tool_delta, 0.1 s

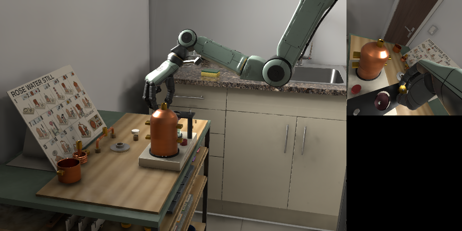R -45 485 1477, 0 100 -1, -90 0 -44, 21, tips 20 34 149, 31 74 150, 8 74 150, -13 52 68. Base. Camera 1504, 0 33 94, 100 -1 0

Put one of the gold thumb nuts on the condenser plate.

R500500502500500528499t500500500i499501500m500501500r500499500 B500500500
